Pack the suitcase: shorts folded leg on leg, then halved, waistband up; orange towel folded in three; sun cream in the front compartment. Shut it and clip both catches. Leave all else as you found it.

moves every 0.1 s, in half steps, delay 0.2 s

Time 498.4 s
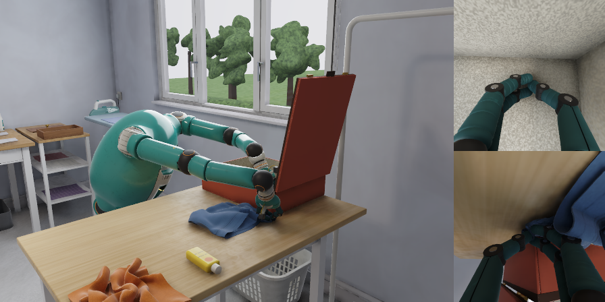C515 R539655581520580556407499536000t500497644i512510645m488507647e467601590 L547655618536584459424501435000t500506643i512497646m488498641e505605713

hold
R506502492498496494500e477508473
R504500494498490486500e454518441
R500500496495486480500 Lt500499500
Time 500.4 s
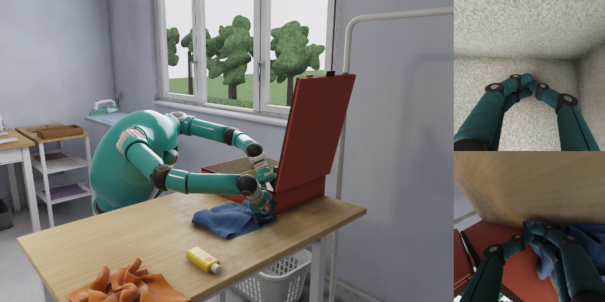C515 R538653582543571556433567467000t500497644i512510645m488506647e441612568 L547655618536584459424500435000t500506644i512497646m488498641e505605713

R500502498485478476500
R502502496485478474500
R504502498485478474500
R502502498485478476500
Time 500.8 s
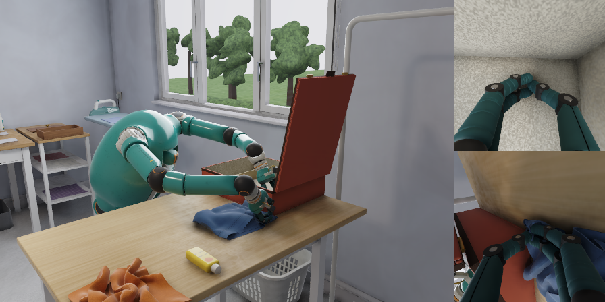C515 R538653583546569555452572449000t500497644i512510645m488506647e438613566 L547655618536584459424500435000t500506644i512497646m488499641e505605713

R502502498483480476500
R504502498483480474500
R504500498485478474500
R504500498485478476500
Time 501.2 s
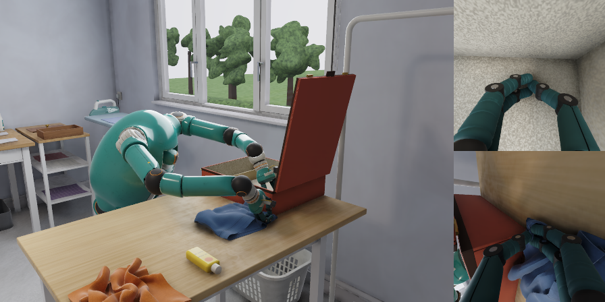C515 R537653583549568554471571436000t500497644i512510645m488506647e436614565 L547655618536584459424500435000t500506644i512497646m488498641e505605713

R504502498485478476500
R504502498485478474500
R504502498483478474500
R504502498483480476500
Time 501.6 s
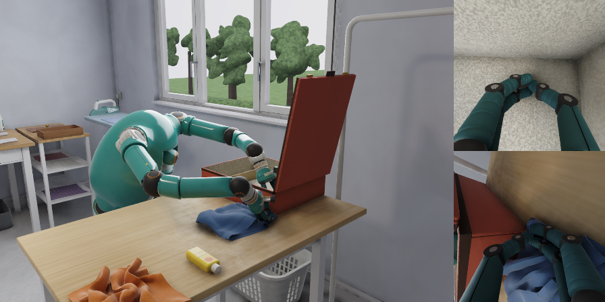C515 R537653584552566555497565424000t500497644i512510645m488505647e434616564 L547655618536584459424500435000t500506644i512497646m488498641e505605713

R504500498483480476500
R504500498483478474500
R504502498483480474500
R504500500481480477500
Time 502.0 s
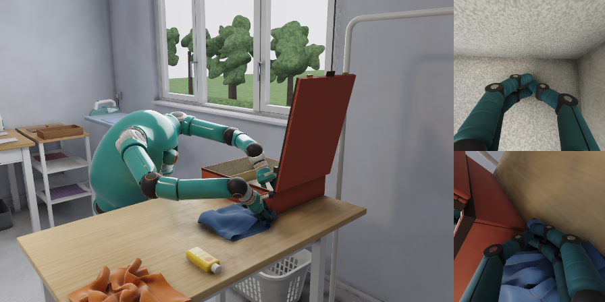C515 R537653584554564554516555418000t500497644i512510645m488505647e432618564 L547655618536584459424500435000t500506644i512497646m488498641e505605713

R504500498481480477500
R504502498481480475500
R504500500481480475500
R504500498481480475500 Lm500495505
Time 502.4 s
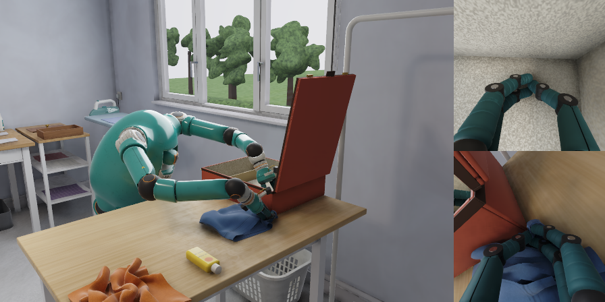C515 R537653585557562553536539415000t500497644i512510645m488505647e430619563 L547655618536584459424500435000t500506644i512497646m488498641e505605713

R506500498481480475500
R506500500481480475500
R504500500481482477500
R504500498483484478500
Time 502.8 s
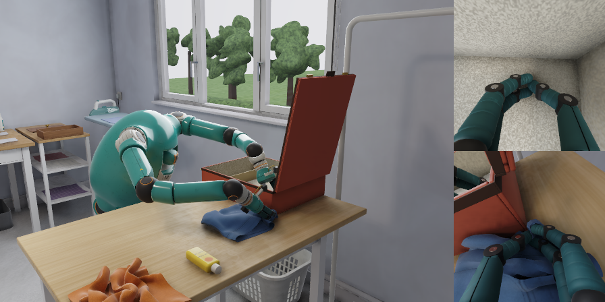C515 R537653585560560553553519418000t500497644i512510645m488504646e428621563 L547655618536584459424500435000t500506644i512497646m488498641e505605713

R506502498485484480500 L492544500
R506502498490486484500
R506500498492492488500
R506500498496496492500
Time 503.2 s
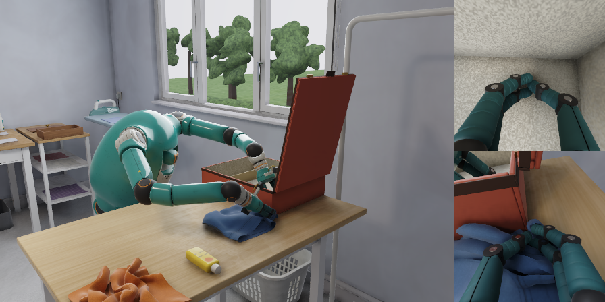C515 R536653585562558553564503423000t500497644i512510645m488504646e427623563 L547655618536584459424500435000t500506644i512497646m488498641e505605713

hold
hold
hold
hold
hold
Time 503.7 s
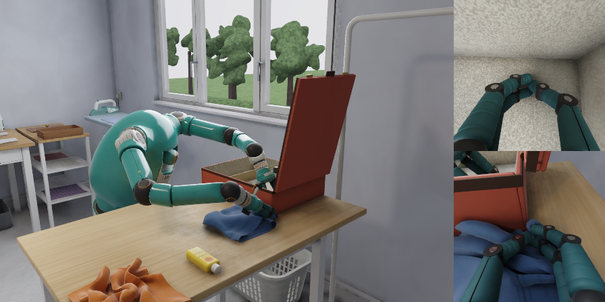C515 R536652585562557553565500424000t500497644i512510645m488504646e426623563 L547655618536584459424500435000t500506644i512497646m488499640e505605713

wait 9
Lt500500499
Lt500500499
Lt500499500
Lt500499500
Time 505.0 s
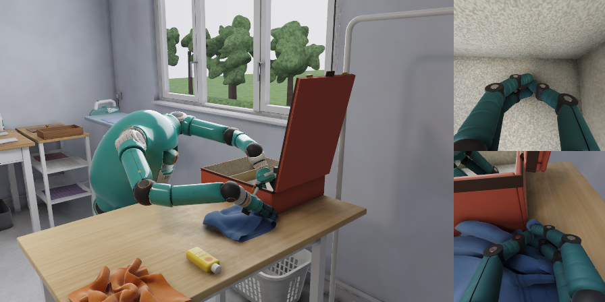C515 R536652585562557553565500424000t500497644i512510645m488504646e426623563 L547655618536584459424500435000t500507644i512497646m488499640e505605713

L492544500
hold
hold
hold
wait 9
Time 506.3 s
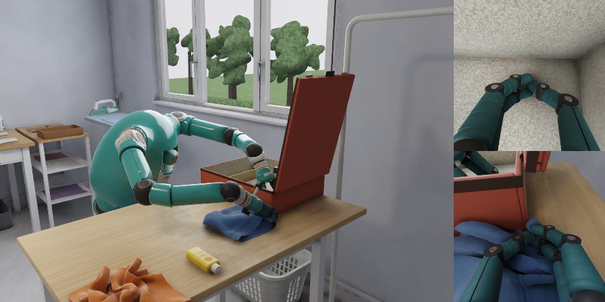C515 R536652585562557553565500424000t500497644i512510645m488504646e426623563 L547655618536584459424500435000t500507644i512497646m488499640e505606713

hold
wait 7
R506496500
R506492500
R506490498
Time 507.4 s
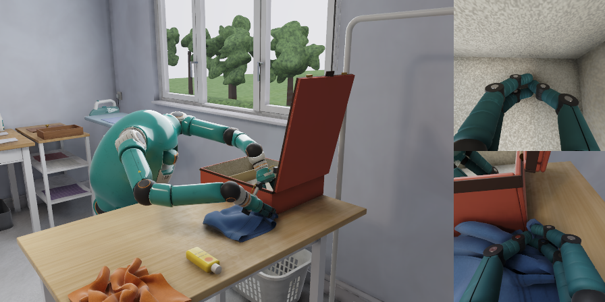C515 R536652585562557553565500424000t500497644i512510645m488504646e426623563 L547655618536584459424500435000t500507644i512497646m488500640e505606713

R506488498
R508486498
R508484498
R502504498500500500500i500484493 Lt500495498i500503499m500497506
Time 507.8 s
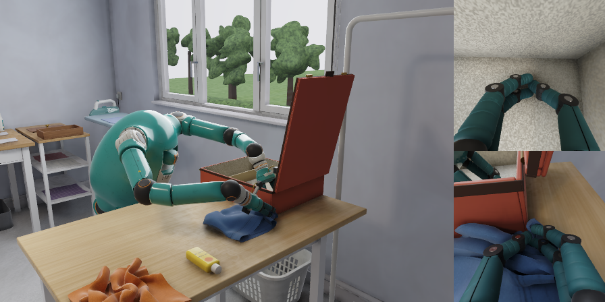C515 R537651585562558553565501424000t500497644i512510645m488504646e427622563 L547655618536584459424500435000t500507644i512497646m488500639e505606713

R502504496500500498500 Lt500484492i500511495m500504502
Lt500475485i500518490m500512498
Lt500475485m500512497
hold
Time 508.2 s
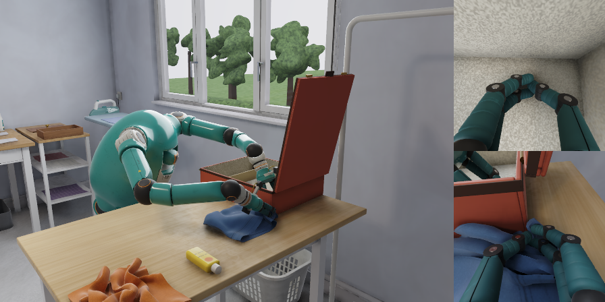C515 R537652585562558553565500424000t500497644i512510645m488504646e427622563 L547655618536584459424500435000t500503642i512500645m488501639e505606713

L492542498
R504500498 Lm500512497
R506498498500498498500 Lt500483490i500512493m500508500
R504496498 Lt500489495i500507496m500504503
R504494498 Lt500495498i500502499m500499505
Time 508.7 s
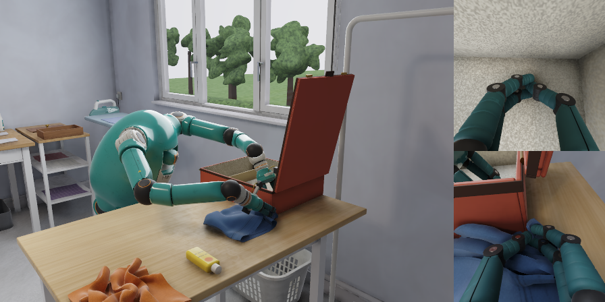C515 R537652585562558553565500424000t500497644i512510645m488504646e427622563 L547656618536584459424500435000t500502642i512500645m488501639e505606713

R504494496 Lt500501501i500498501m500494507
R504494496 L492544498t500502501i500497501m500493507
Lt500496498i500502498m500497505
Lt500486492i500511494m500505502
Lt500477486i500518490m500512498
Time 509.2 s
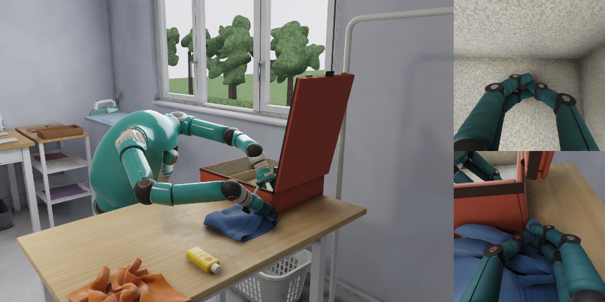C515 R537651586562558553565500424000t500497644i512510645m488504646e427622563 L547655618535584459424500435000t500504643i512497645m488501639e505606713

R504494496 Lt500477485i500518490m500512497
Lt500478486
Lm500512498
hold
Lt500478486m500513498
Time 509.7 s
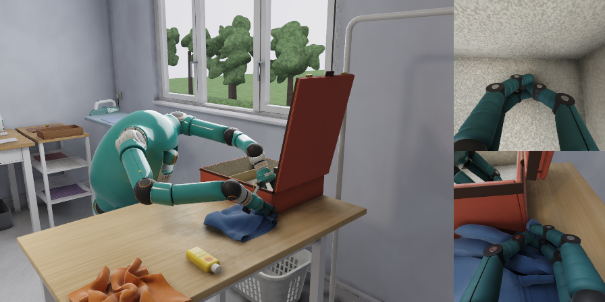C515 R537651586562558553565500424000t500497644i512510645m488503646e427622563 L547655618536584459424500435000t500501642i512499644m488502639e505606713

hold
Lt500482488i500514492m500510499
R504494496 Lt500488493i500509496m500505502
R504490498 Lt500494497i500504498m500501504
R504488498 Lt500499500i500499500m500496506
R504488496i500484492 Lt500502501i500497501m500493507
R504486496 Lt500499500i500499500m500495506
R504488496502500496500 Lt500488494i500509496m500503503
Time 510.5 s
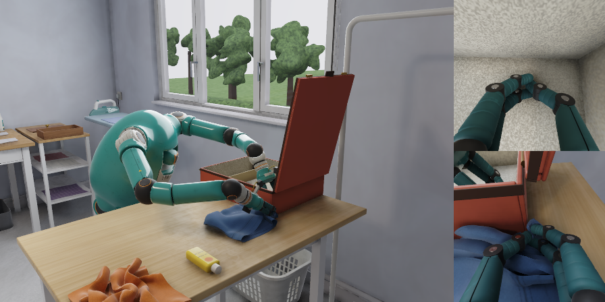C515 R537651586562558553565500424000t500497644i512510645m488503646e427622563 L547655618535584459424500435000t500503644i512497646m488502639e505606713

R504488496 Lt500479487i500517491m500510499
Lt500477485i500518490m500512497
Li500517490
Lm500512498
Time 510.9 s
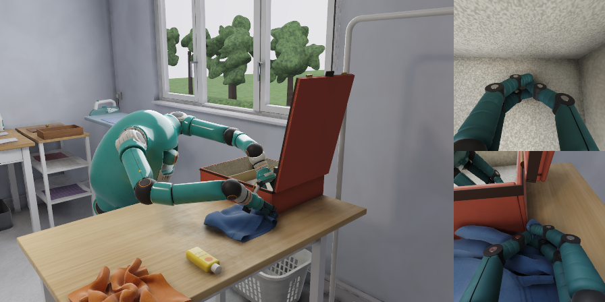C515 R537651586562558553565500424000t500497644i512510645m488503646e427622563 L547655618535584459424500435000t500501643i512499645m488502639e505606713

hold
Lm500512498
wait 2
R504486496 Lt500481488i500515492m500510499
R504484496 Lt500487492i500510495m500506501
R504482498 Lt500493496i500505498m500501504
R504482498 Lt500499499i500500499m500497506
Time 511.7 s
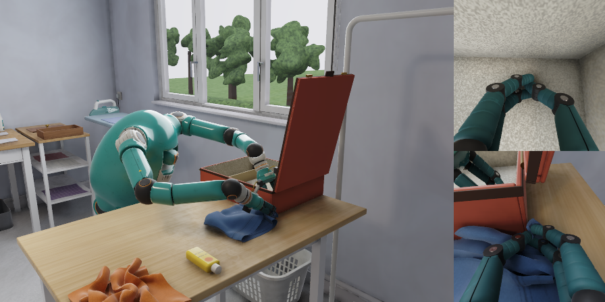C515 R537650586562558553565500424000t500496644i512510645m488503646e427622563 L547656618535584459424500435000t500501643i512499645m488502639e505606713

Lt500503501i500497501m500493507
Lt500493496i500505497m500500504
Lt500482490i500513493m500507500
Lt500477486i500518490m500511498
hold
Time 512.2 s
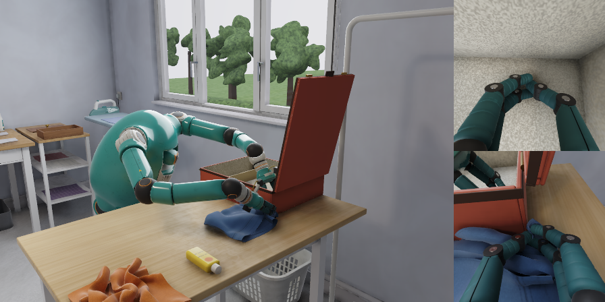C515 R537650586562558553565500424000t500496644i512510645m488503646e427622563 L547655618535584459424500435000t500502643i512498645m488502638e505606713

Lm500511499
hold
Lm500512499
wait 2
R502482496 Li500516491
R502480496 Lt500482488i500514492m500509499
R504478498 Lt500488493i500509495m500505502
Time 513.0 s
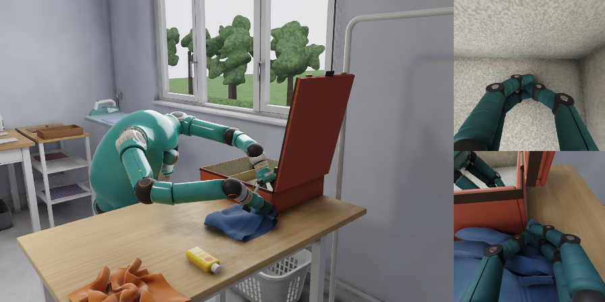C515 R537650586562558553565500424000t500496644i512510645m488503646e427621563 L547655618535584459424500435000t500500642i512499644m488503638e505606714

R502490496 Lt500494496i500504498m500500504
Lt500499500i500499501m500495507
R500490494 Li500501500
Lt500488494i500509496m500503503
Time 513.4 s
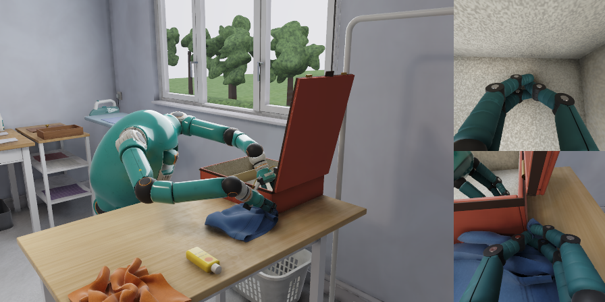C515 R537648586562557553565500424000t500496644i512510645m488503646e427621563 L547656618535584459424500435000t500501643i512498645m488503638e505606713

Lt500479486i500517490m500510498
Lt500478486i500518490
hold
Lm500511499
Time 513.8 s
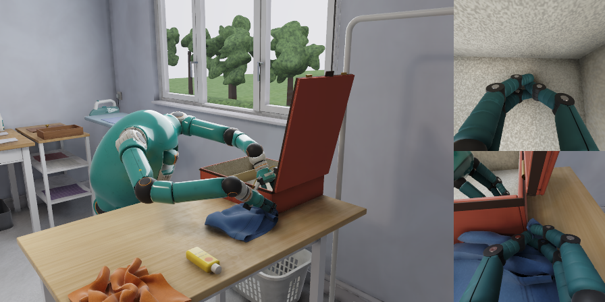C515 R537648586562557553565500424000t500496644i512510645m488503646e427621563 L547656618535584459424500435000t500500642i512500644m488504638e505606713

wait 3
R502488494
R502486496
R502484496
R502482494
Lm500510499
hold
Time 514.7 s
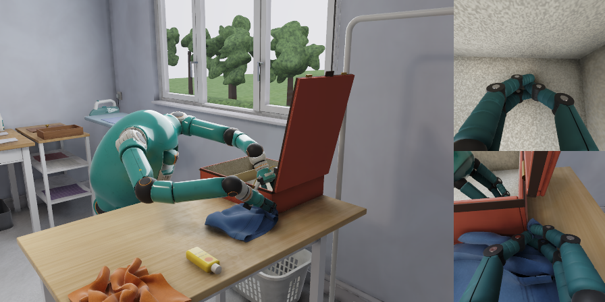C515 R537647586562558553565500424000t500496644i512509645m488503646e428621563 L547656618535584459424500435000t500500642i512500644m488504638e505606714

hold
Rm500479488
hold
Rt500524484
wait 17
R500482494
R500480494
R502478494
R502478494
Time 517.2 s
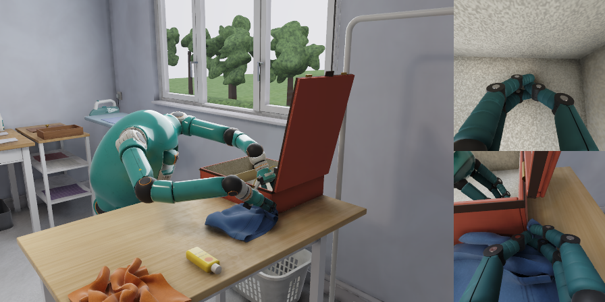C515 R537647586562558553565500424000t500496644i512509645m488503646e427620563 L547656618535584459424500435000t500500642i512500644m488504638e505606714

R502478494
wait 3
R502476494
R502474494
R502472492t500525484
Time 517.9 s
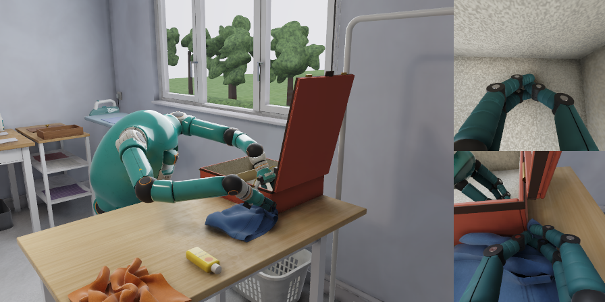C515 R537647586561558553565501424000t500496644i512509645m488503646e428620563 L547656618535584459424500435000t500500642i512500644m488505638e505606714

R502470492
hold
Ri500484492m500478487
hold
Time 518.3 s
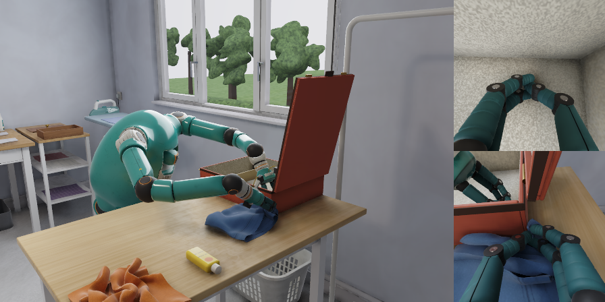C515 R537646586561558553565501424000t500496645i512509645m488503647e428620563 L547656618535584459424500435000t500499642i512500644m488505638e505606714

hold
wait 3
Rt500526483
Ri500484492
R504474494
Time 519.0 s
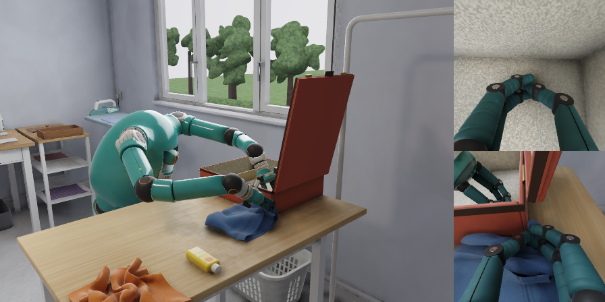C515 R537646586561559553565501424000t500496645i512509645m488503647e428619563 L547656618535584459424500435000t500499642i512500644m488505637e505606714

R504472494
R504470494
R504468494
R504468494
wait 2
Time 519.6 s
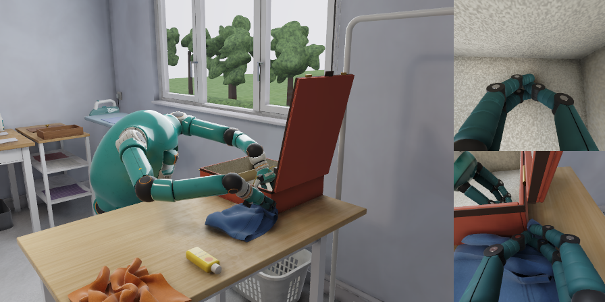C515 R537646586561559553565501424000t500496645i512509645m488503647e428619563 L547656618535584459424500435000t500499642i512500644m488505637e505606714

R504466494
R504464494
R504462494
R498498496t500519488i500485493m500487493
Rt500518488 L494542500
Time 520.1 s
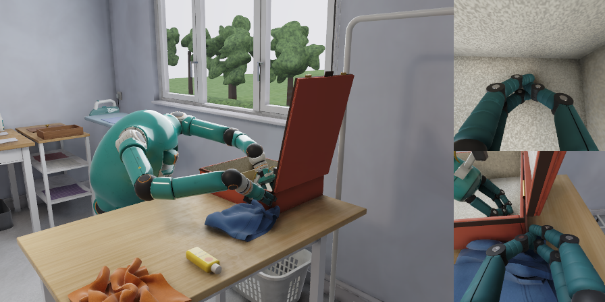C515 R537639586563556553565499424000t500503641i512506644m488495642e428617562 L547656618535584459424500435000t500498641i512500644m488507637e505606713

Ri500486493m500487493
Rt500517488m500488493
hold
hold
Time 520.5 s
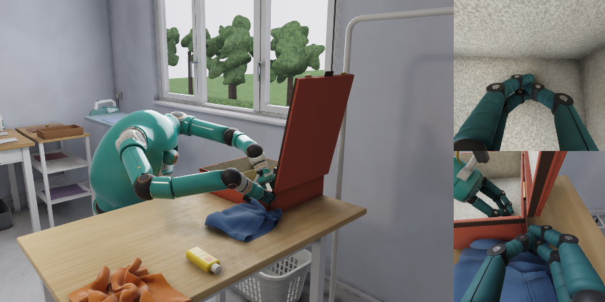C515 R537640586563557553565500424000t500504642i512506644m488495643e427618562 L547656618535584458424499435000t500498641i512500644m488507637e505606713

Rt500515489i500487494m500490494
Rt500509493i500493496m500495497
Rt500503497i500497499m500499500
R502502498t500498500i500502501m500504502 L494542500
Rt500495502i500505502m500507504
Rm500507503
Rt500496501
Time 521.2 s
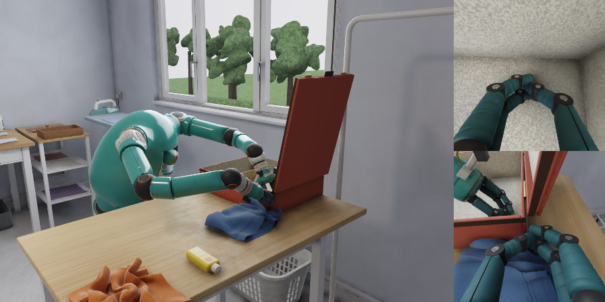C515 R537640586563557553565500424000t500501642i512508645m488497643e427618562 L547656618535584459424499435000t500498641i512500644m488507637e505606713

Rt500496501m500507503
Rt500496501
R502504496t500492501i500502500m500511504
R500504494498500502500t500480503i500510501m500523505
R498508492t500470503i500518501m500533505
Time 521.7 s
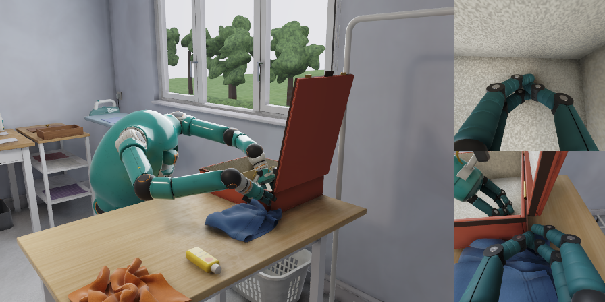C515 R537640585563557553565500424000t500498641i512513646m488496643e427618562 L547656618535584459424499435000t500498641i512500644m488507637e505606713

R496510490498500504500t500467503i500519500m500540506
R494512488498500506500t500478501
R494510488496500504500t500490500m500512500
R494510488496500504500t500497500m500504499
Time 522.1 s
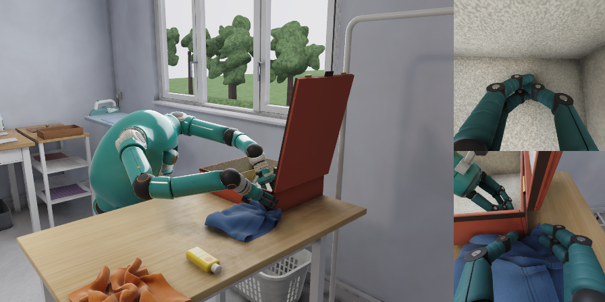C515 R535642584561559552565500424047t500467645i512531647m488532648e427617561 L547656618535584459424499435000t500498641i512500644m488507637e505606713

R494512488496500504500m500500499
R496512488498500504500t500501500
R496510490498498504500 L494544500
R498508492498500504500
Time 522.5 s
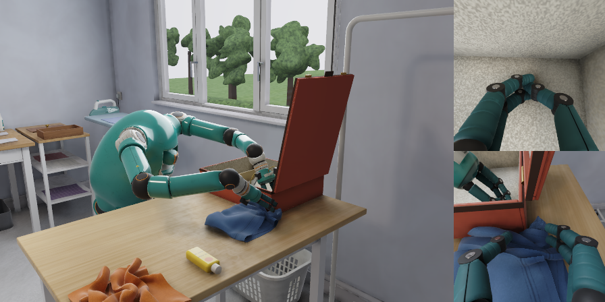C515 R533644581559563551565500424053t500464645i512533646m488535647e426616561 L547656618535584459424499435000t500498641i512500644m488507637e505606713

R500506494m500499499
R500506496500500502500
Rt500501501m500499500
hold
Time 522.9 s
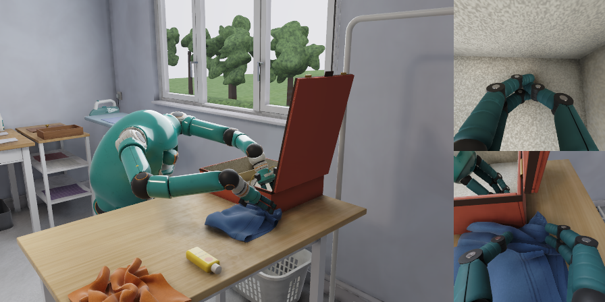C515 R533644581558564550565500424052t500464645i512533646m488534647e425616561 L547656618535584458424499435000t500498641i512500644m488507637e505606713

hold
Rt500501500
R502496492500500502500 L490540506
R498486486498498504500 L485532518506500504500
R493474478496498508500 L475520535510500506500
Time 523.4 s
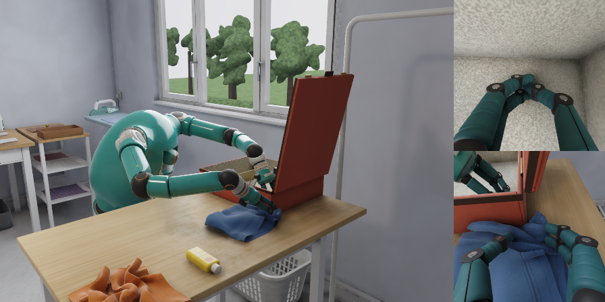C515 R532644580557565550565501424050t500466645i512533646m488533647e426615561 L546656618535584458424499435000t500498641i512500644m488508637e505606714

R491460472494498512500 L471506551512500508500
R491454470494498514500 L470494559512500508500
R491456470494498514500 L470488561510498508500
R493460474494498512500 L470486559510500506500t500484490i500513493m500505498
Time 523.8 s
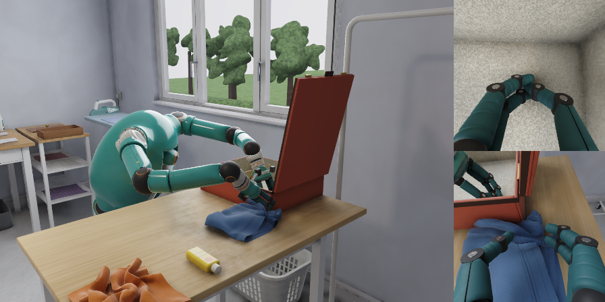C515 R530635574551571549566504425050t500466645i512533646m488533647e428609560 L540655629530589465424500435000t500499642i512500644m488507640e508605722

R497462478494498512500 L470490559510500508500t500485491i500512493m500504498
R501466482492498512500 L470496559508500508500t500486492i500511494m500503499
R502468484490498512500 L470500561508500508500t500488493i500510495m500502500
R502468486490500510500 L470502561510500508500t500491495i500508496m500500501
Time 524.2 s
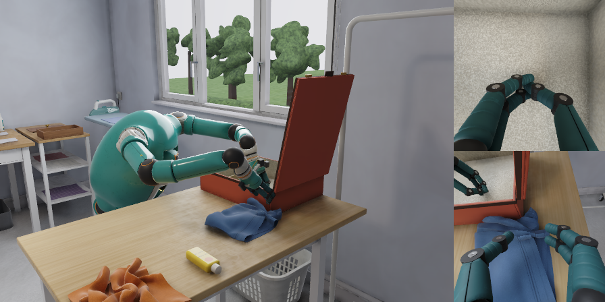C515 R529627569544577546567506426050t500466645i512533646m488533647e434601562 L534653641527592470424501435000t500499642i512499645m488507640e511603733

R502470484490500510500 L470504561510500510500t500496497i500504498m500496502
R502472486492498510500 L470504561508500510500t500500499i500501500m500493504
R504472488492498510500 L470504561508500508500t500503501i500499500m500491505
R506474488490500510500 L470508561510500508500t500505502i500498501m500490506
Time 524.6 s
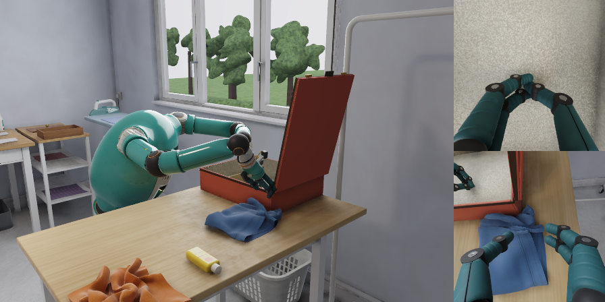C515 R529620566537583541567507426050t500466645i512533646m488533647e440595564 L526653656521595477424500435000t500499642i512497646m488506641e512603743

R506476488490500512500 L470510563510500508500
R504480490490500510500 L472510559508500508500m500490505
R504482494492500508500 L476512553506500508500t500504501
R504488494494500508500 L479512543506500506500i500498501m500489505
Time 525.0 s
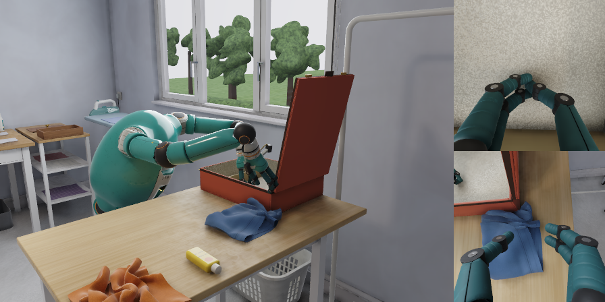C515 R530615563530589535567507426050t500466645i512533646m488533647e447588569 L519655669516597483424501435000t500501643i512496646m488506641e512602753

R504492496494500506500 L485510532506500504500
R504496498 L491512520504500504500
Lt500505501
L498510504m500488505
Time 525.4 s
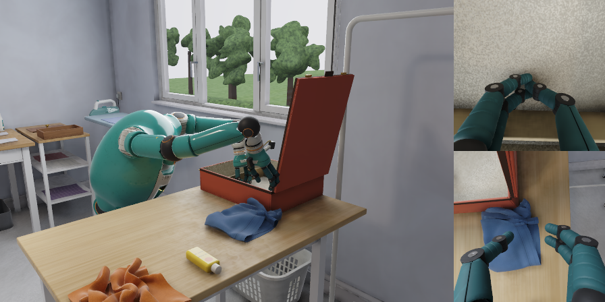C515 R531613562527591533566507425050t500466645i512533646m488533647e451584573 L517656675514598485424501435000t500501642i512496646m488505641e512602759

Lt500495497i500506497m500496502
Lt500485491i500513492m500503498
Lt500480487i500517490m500507496
R500500500 Lt500481488
R498500502 Lm500507497
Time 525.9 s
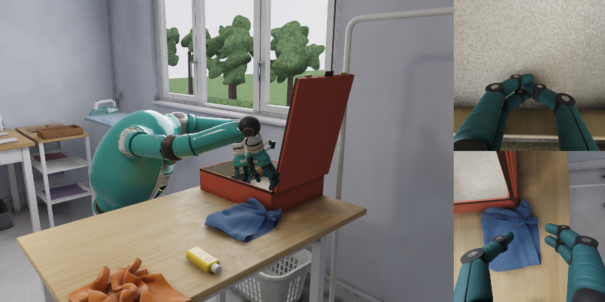C515 R531613562527591532566507425050t500466645i512533646m488533647e451584573 L516656675513598485424500435000t500499641i512499644m488507639e512603759

hold
R500500500 Li500516491
Lm500507497
Lm500508497
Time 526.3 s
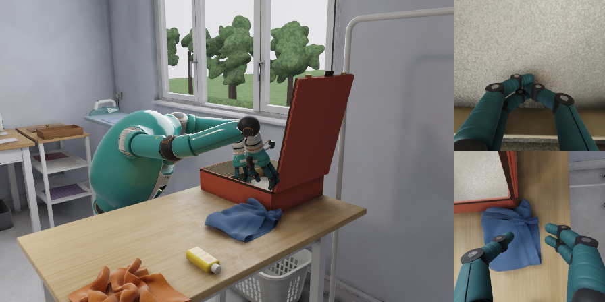C515 R530613563527591532566507425050t500466645i512533646m488533647e450585572 L516656675513598485424500435000t500498641i512500644m488507639e512603759

L502506502t500487492i500512494m500504499
L500502506t500492496i500507497m500499502
L498496508t500498500i500502500m500494504
L498492508t500504502i500497502m500490506
L498488506t500505502i500497501m500489506
L498492504
